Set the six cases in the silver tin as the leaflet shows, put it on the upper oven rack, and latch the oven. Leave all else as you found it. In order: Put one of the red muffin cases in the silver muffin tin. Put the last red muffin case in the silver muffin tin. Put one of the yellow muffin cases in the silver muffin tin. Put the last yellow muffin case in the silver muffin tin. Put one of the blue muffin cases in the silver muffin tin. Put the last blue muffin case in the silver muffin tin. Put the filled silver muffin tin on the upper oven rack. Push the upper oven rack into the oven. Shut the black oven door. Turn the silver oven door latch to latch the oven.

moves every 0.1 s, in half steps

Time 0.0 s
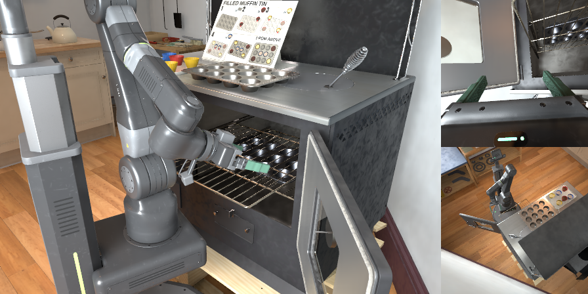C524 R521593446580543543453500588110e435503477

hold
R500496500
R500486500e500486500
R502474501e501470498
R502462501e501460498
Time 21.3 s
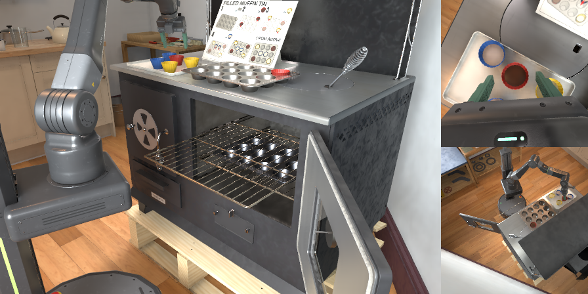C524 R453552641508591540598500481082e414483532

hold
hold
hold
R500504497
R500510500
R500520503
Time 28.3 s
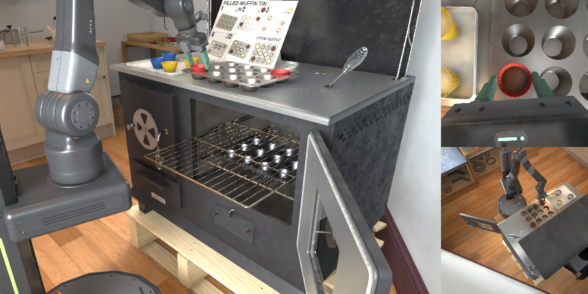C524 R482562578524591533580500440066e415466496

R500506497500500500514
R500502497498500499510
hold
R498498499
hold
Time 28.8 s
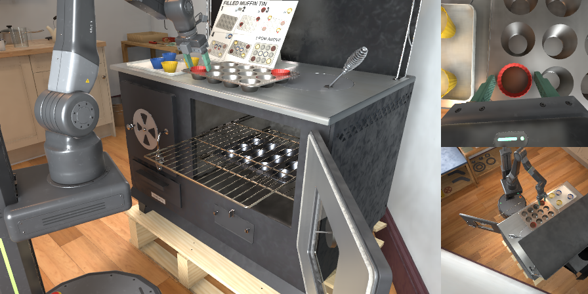C524 R482563578525591532580500440076e415466497

hold
hold
R500490497
R498480499
R493468502
R485460508502496501500
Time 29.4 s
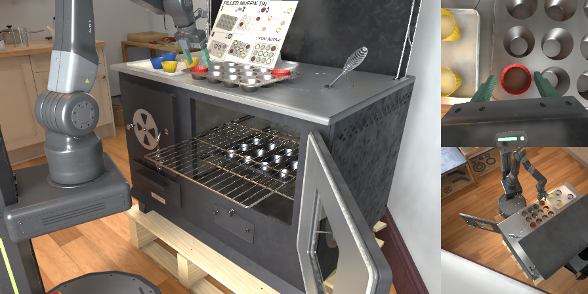C524 R481559579524591532580500440076e415466495

R469460521500492500500
R453468533500488500506
R437482546499484502500
R428490554499482502500
R422496557499480502500
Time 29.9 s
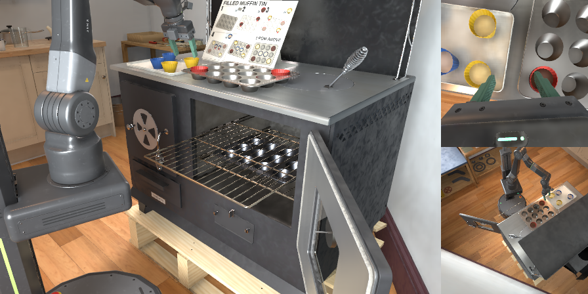C524 R466553591519592534587500451080e411465496

R424496556499480502500
R430496551499482502500
R440498543499484502500
R458498530500488500500
R474498518502492501500
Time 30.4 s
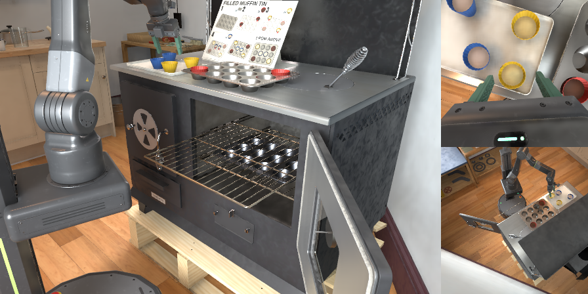C524 R451553602514592535593499464082e408467502

R489496507
hold
R500498497500500500500
hold
R500500497
R501504498
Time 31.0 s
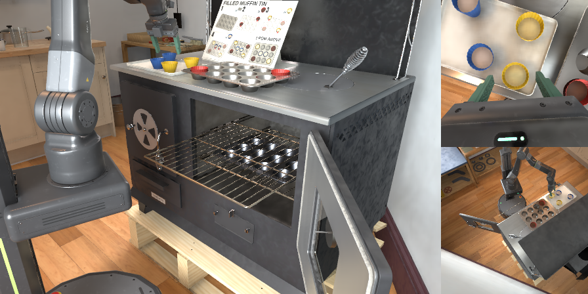C524 R450552603513592536594500465082e408467502

R503510500
R502520501
R502528501
R502530501
R502530501
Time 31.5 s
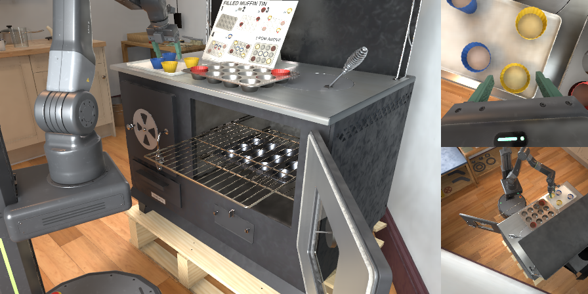C524 R450558604513592536594500465082e409468505

R500526500
R501518498
R500512497
R500508497
hold
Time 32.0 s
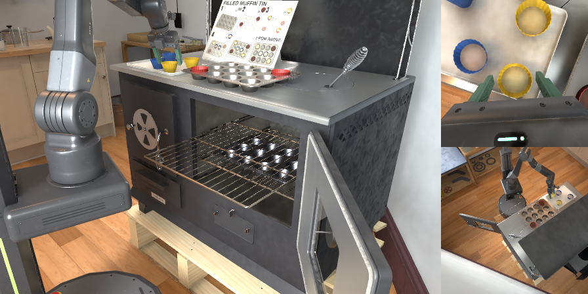C524 R451563604513592536594500465082e409469507

hold
R500498497500500500479
hold
hold
hold
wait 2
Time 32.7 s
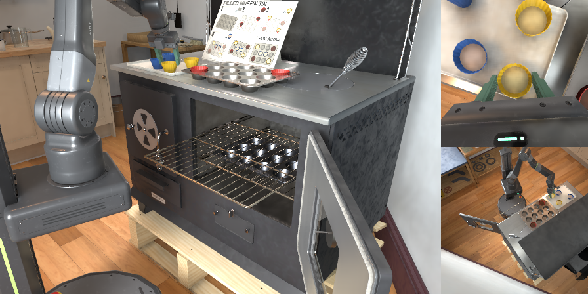C524 R451563604513592536594500465065e409469507

hold
R500492497500500500494
R500484497
R500468497
R500456497
R500448497
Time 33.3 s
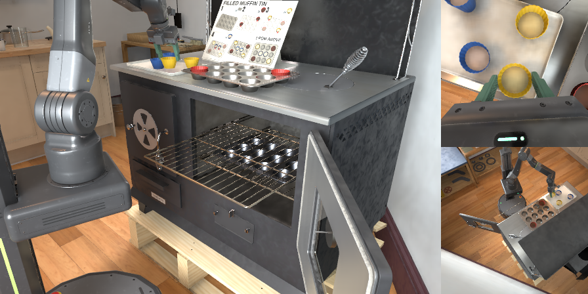C524 R450558604513592536594500465065e409468505

R500452497
R501464498
R501476498
hold
hold
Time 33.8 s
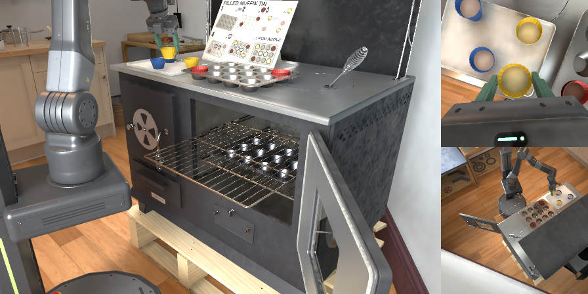C524 R451550604513592536594500465065e408467503

R500498497
hold
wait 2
R509498489500502500500
R520498480500506500500
R537498463500510500500
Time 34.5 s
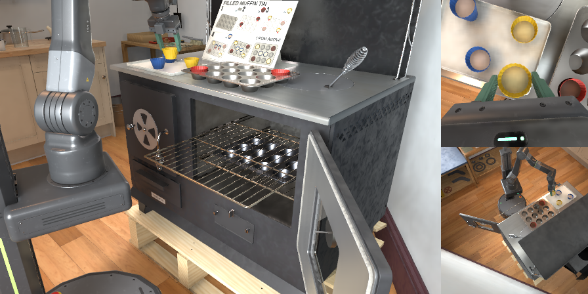C524 R453550602514593535593500462065e408467502

R553498448500514500500
R567498437500518500500
R575498430500522500500
R579500426500522500500
R579500423500522500500
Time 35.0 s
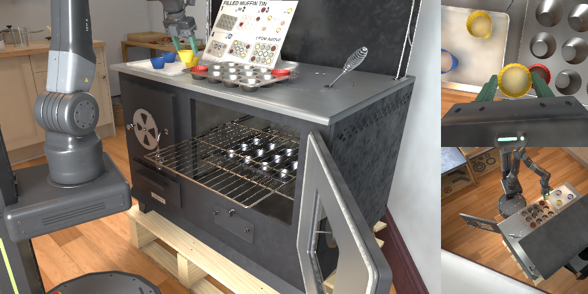C524 R472550584520592533585501447065e411465494

R578498424498524499500
R578498424498524499500
R579498426498522499500
R579498426501522498500
R578500424500522500500
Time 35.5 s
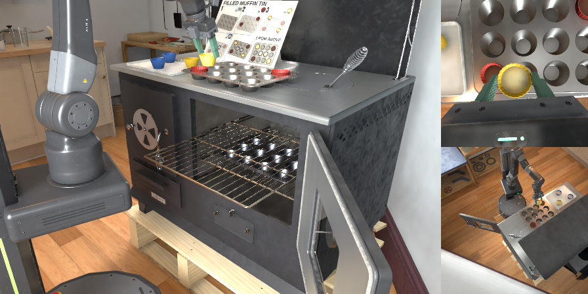C524 R493550565526592528572501430065e414464489

R578500424498522499500
R578498427498522499500
R578498427498524499500
R578498424500524500500
R576500426500522500500
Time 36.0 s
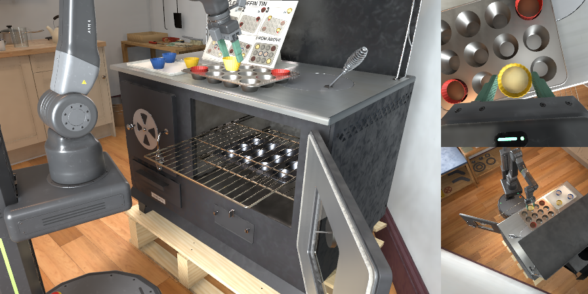C524 R514550545531593522556501417065e420465487

R570500433498520499500
R559498443498516499500
R541498458500512497500
R524498475501508498500
R509498489
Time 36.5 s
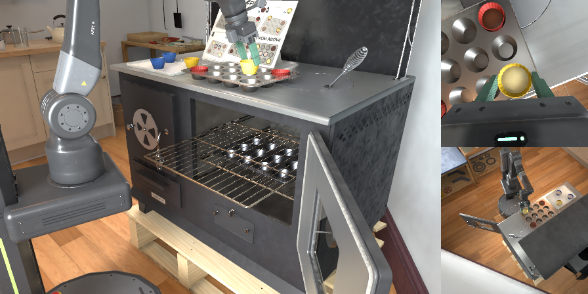C524 R526550533534592518546501411065e426466487

hold
R498498499
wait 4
R497498500
hold
hold
hold
R498504499
R498512499
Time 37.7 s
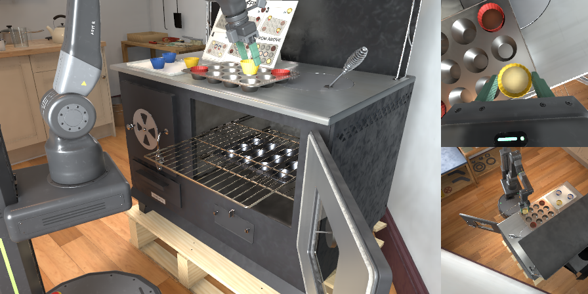C524 R526550533534592518546500411065e426466487

R498526499
R498536499
R498542499
R497540500
R496530499
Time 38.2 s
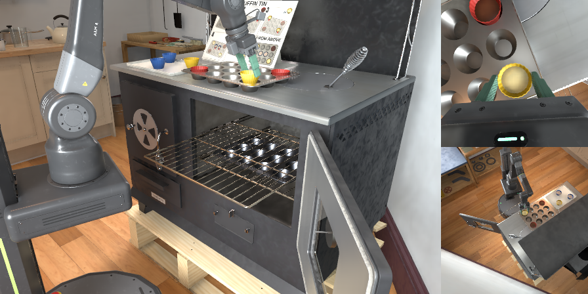C524 R526560534534592518546500411065e429467489

R497520497
R498512499
R498508499498500499514
R498502499498500499511
hold
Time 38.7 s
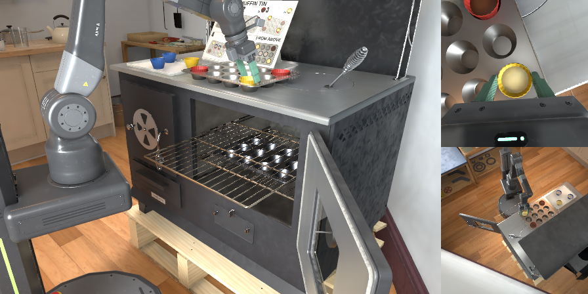C524 R526563533534592517546500411077e430468490

R498498499
hold
hold
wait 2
R498488499
R497478500
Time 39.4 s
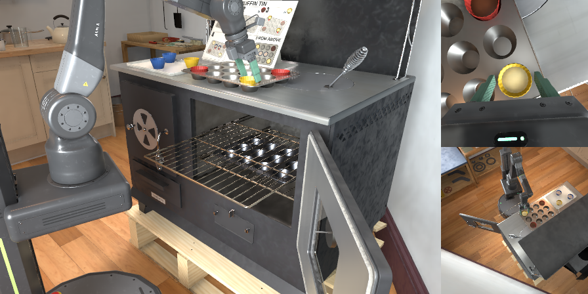C524 R526562533534592517546500411076e430468490

R492466509500498500500
R483460523500496500506
R471462543500492500500
R460472563502486501500
R450484581503482500500
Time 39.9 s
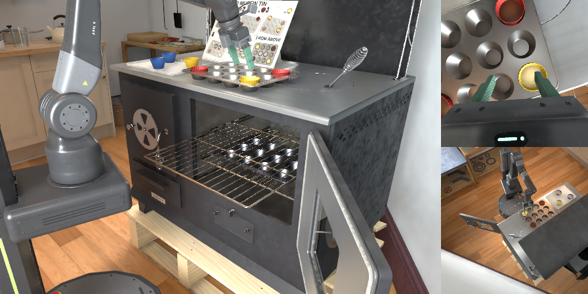C524 R519554545533592520553500415082e426466490

R443492591501480498500
R441498594501480498500
R441498594501480498500
R441498594503480500500
R441498594503480500500
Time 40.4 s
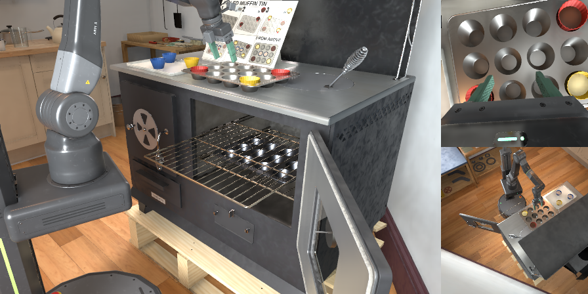C524 R504553570530592527567500426082e422467496

R441496594503480500500
R439498593503478500500
R439498593503478500500
R439496593503480500500
R441496594501480498500
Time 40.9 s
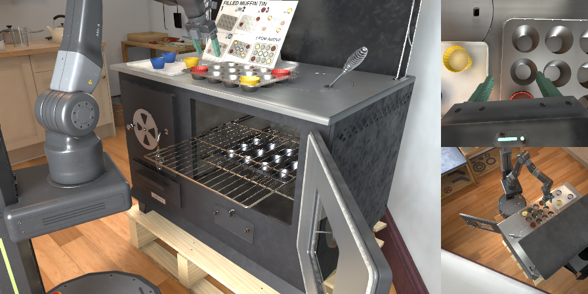C524 R489553596525591533580500440082e420470506

R442496593501480498500
R442498593503480500500
R442498590503480500500
R445496582503480500500
R453496570503484500500
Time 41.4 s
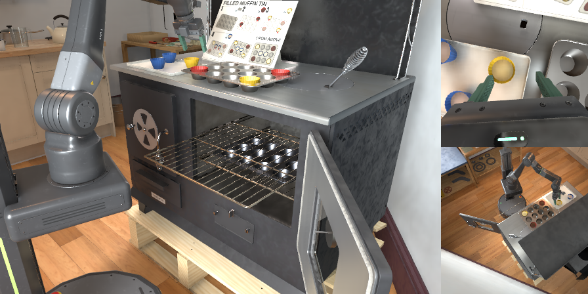C524 R474552620519591538589500455082e419475519

R467496548503488500500
R479498527
R491496511503496500500
hold
R500498497500500500500
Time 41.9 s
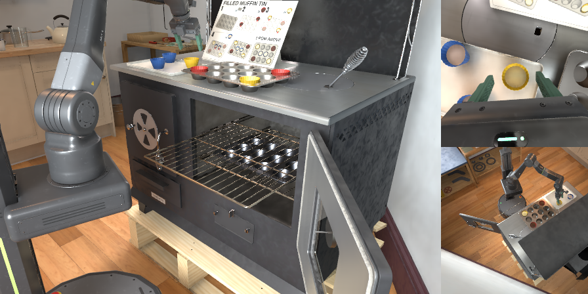C524 R470552626517590540591500459082e418478523

hold
R500498497
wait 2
R501498496
R502498494
hold
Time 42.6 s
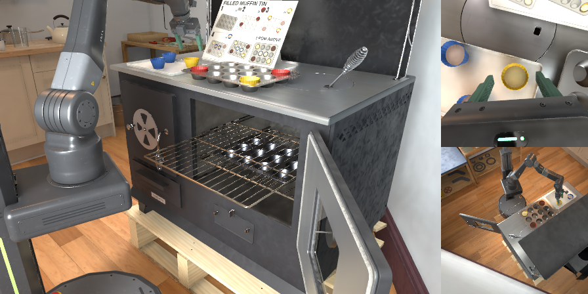C524 R471552626517590539591500459082e418478523

hold
hold
R498502499
R500508500
R500518503
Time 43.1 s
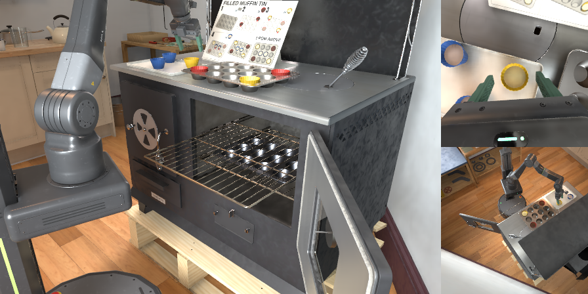C524 R471554626517590539591500459082e418478524

R502526504
R500530503
R500528500
R500524497
R500520497
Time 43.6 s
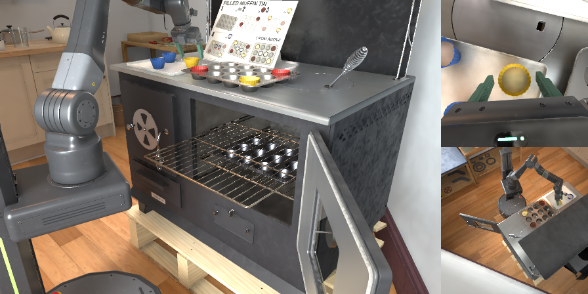C524 R471562627517590539591500459082e419480526

R500512497
R500506497
hold
hold
R500498497500500500479
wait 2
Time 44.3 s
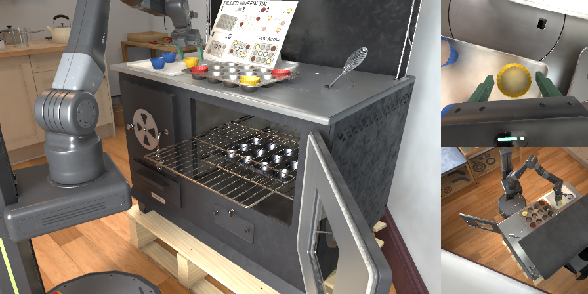C524 R471563627517590539591500459082e419480527

hold
hold
hold
R498496499501500498492
R498490499
R498482496
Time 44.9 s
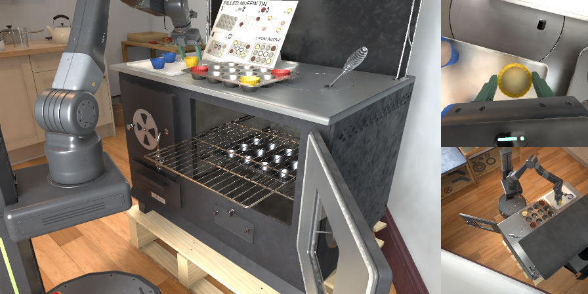C524 R471562627518590539591500459066e419480527

R498468496
R500456497500500500504
R500450497
R500450497
R500462497
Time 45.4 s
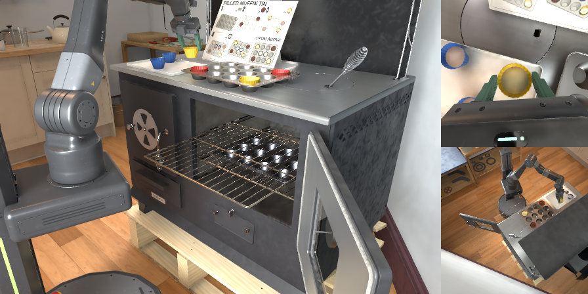C524 R471551627518590539591500459066e418478524

R500476497
R500490497
R500494497
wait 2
R509498492
R522498487502504501500
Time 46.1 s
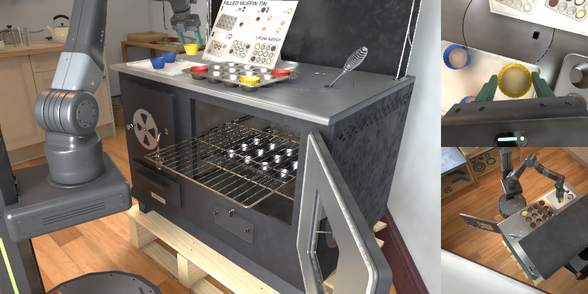C524 R472549627518590539591500459066e418478524

R542498475502508501500
R563498467500512500500
R580498458500514500500
R590498453500516500500
R594498451500518500500
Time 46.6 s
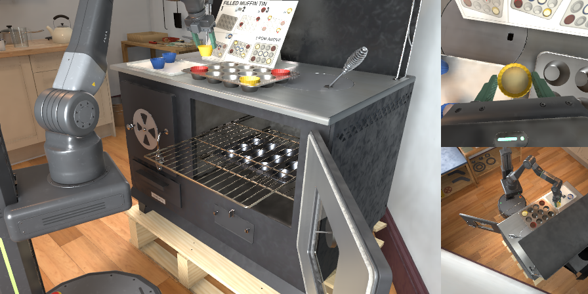C524 R489550618521590538586501449066e425478522

R593498453498518499500
R585500456498516499500
R572498462501514498500
R550498472501510498500
R530498481500506500500
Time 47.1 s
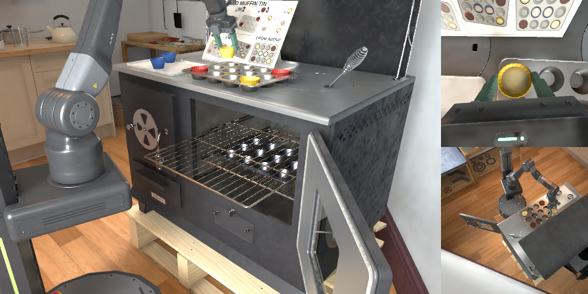C524 R510550608526590534579500438066e433480521

R513498490
hold
R498496499
hold
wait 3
R497498497
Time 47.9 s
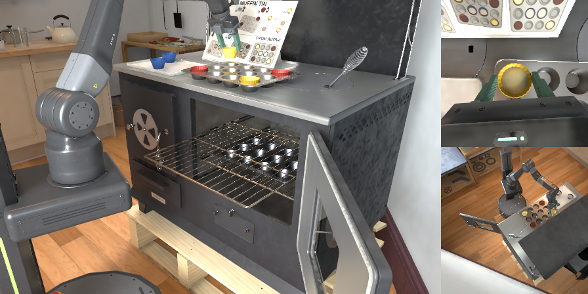C524 R512550607527590534578500438066e434481521

hold
hold
hold
R500504497
R500512497
R500526497
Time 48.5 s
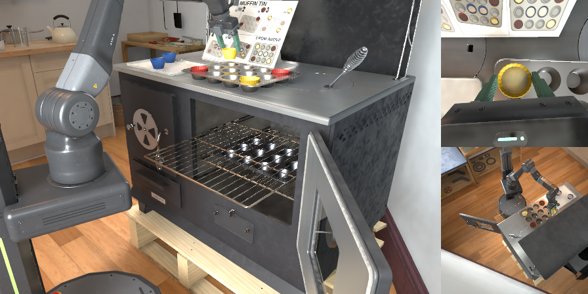C524 R512551607527590534578500438066e434481521

R500536497
R500540497
R498538499
R497530497
R498520496
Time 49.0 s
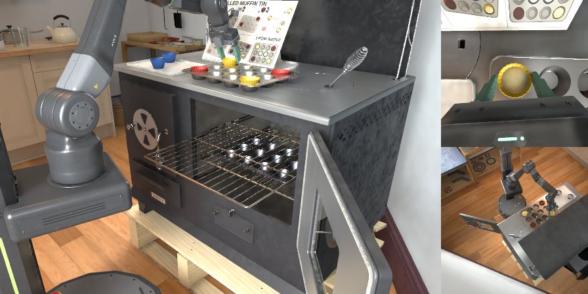C524 R512561608527590534578500438066e435482523

R498512496
R500506497501500498514
R500500497501500498510
hold
hold
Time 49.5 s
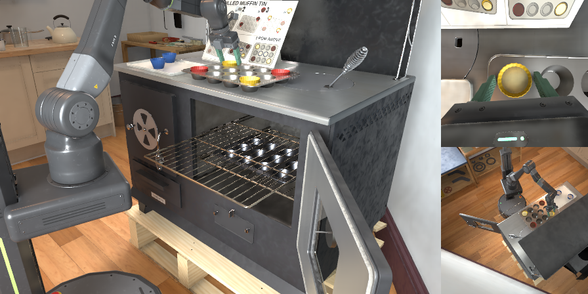C524 R512563607527590534578500438080e435482523

hold
hold
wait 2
R498488499
R497478500
R489464504
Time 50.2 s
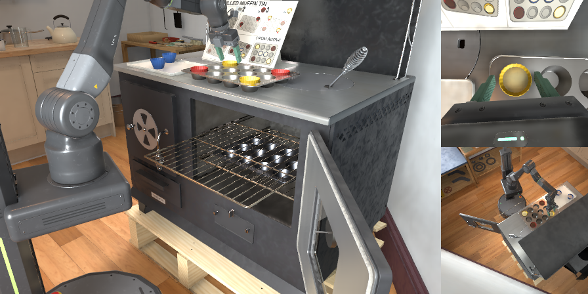C524 R511560608527590534578500438076e435482523

R477458512500496500506
R455462528500492500500
R437472543500488500500
R421484556500484500500
R411492561500484500500
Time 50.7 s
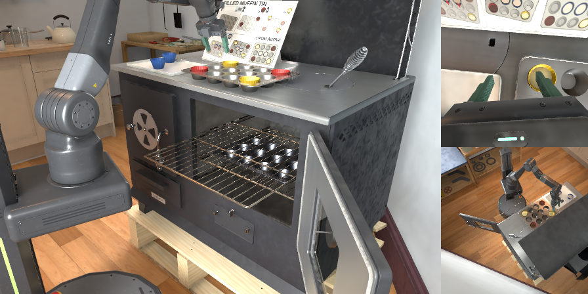C524 R496553619524590536584500446082e429481524

R409496564500482500500
R407496563500482500500
R407498563502482501500
R407496563502482501500
R407496563500482500500
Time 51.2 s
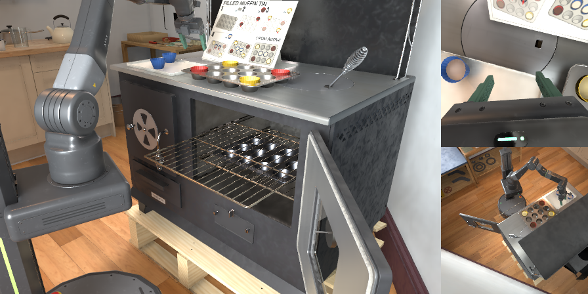C524 R472553637518590540592500460082e421483531

R407496563500482500500
R407498563502482501500
R410496562502484501500
R418496556500484500500
R428496547500486500500
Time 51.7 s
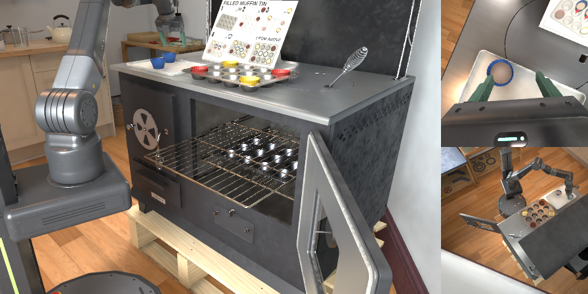C524 R449553654511590541597499474082e413490541

R449496532502490501500
R469496518502494501500
R486496507
hold
hold
hold
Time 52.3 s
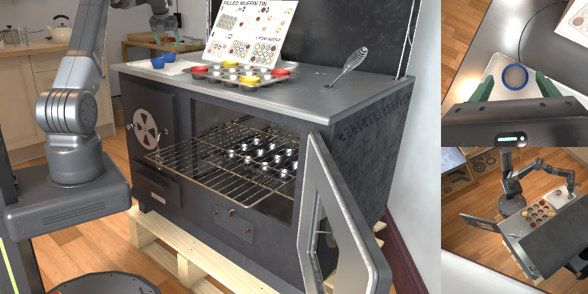C524 R443552658509590542598500478082e410493545

hold
R498502499
R500510500
R500520503
R502526504
R500528503
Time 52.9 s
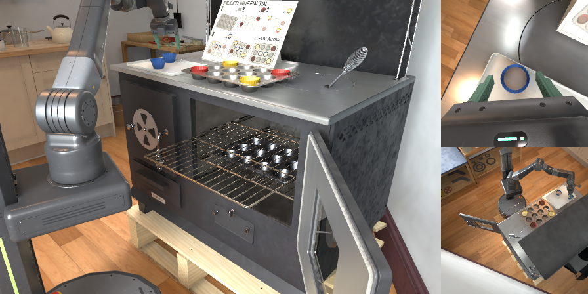C524 R443557659509590542598500478082e410494546

R500528500
R500524497
R500518497
R500512497
R500508497
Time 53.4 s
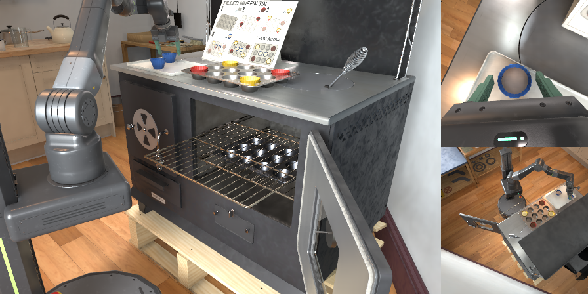C524 R443563659509590542598500478082e410495547

hold
hold
R500496497500500500479
hold
hold
R498498496
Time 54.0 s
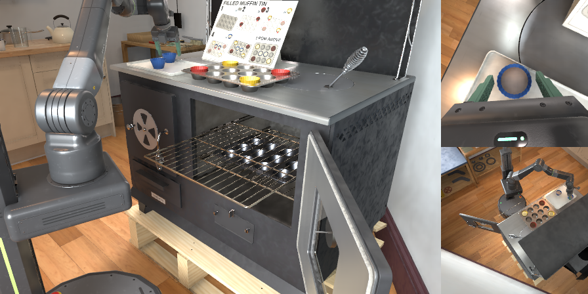C524 R443563659509590542598500478082e410495547

hold
hold
hold
hold
hold
R500492497501500498492
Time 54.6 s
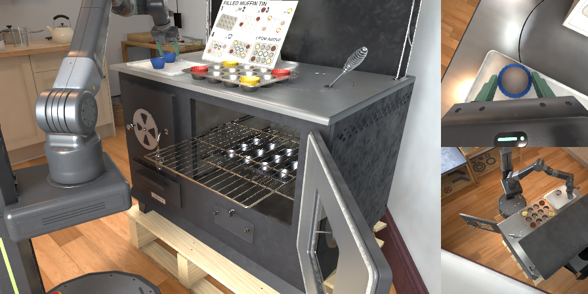C524 R443563659509590542598500478066e410495547

R500482497
R500466497
R500454497
R500450497
R498450496
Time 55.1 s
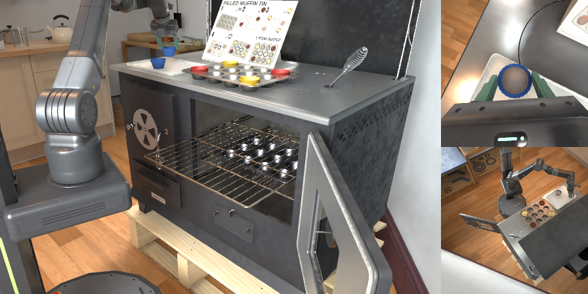C524 R443555659510590542598500478066e410494546

R498462496
R500476497
R498488499
hold
hold
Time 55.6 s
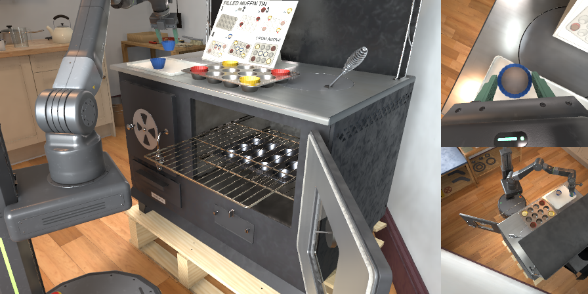C524 R443550659510590542598500478066e410494546

R500496497
R501496496
R508498488500502500500
R517498477500504500500
R532496459500508500500
R547496442500512500500
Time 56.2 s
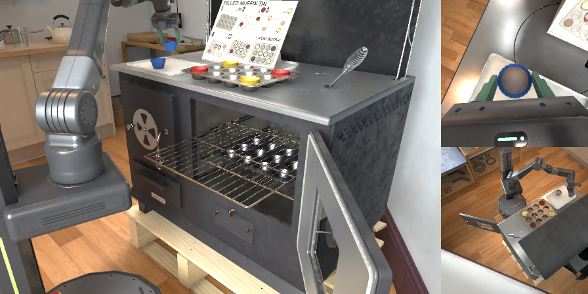C524 R447550655511590542597500475066e411491542

R561496426500514500500
R569498417500516500500
R571498414500516500500
R570498415500518500500
R570498415498518499500
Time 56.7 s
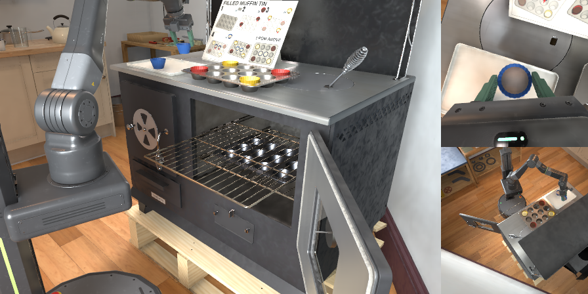C524 R465550634517590540592500461066e416480528

R571498414498518499500
R571498414500518500500
R571496414500518500500
R571496414500516500500
R571498414498516499500
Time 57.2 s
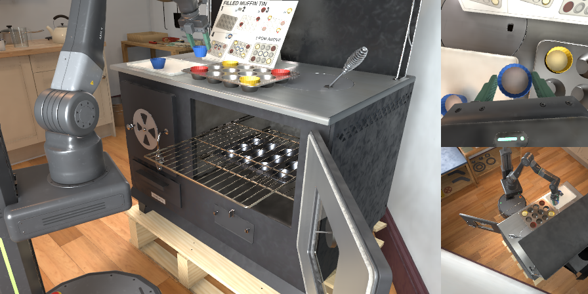C524 R484549612523590537585500447066e420474515

R571498414498518499500
R571498414500518500500
R570498412500518500500
R568498414500518500500
R563496423498516499500
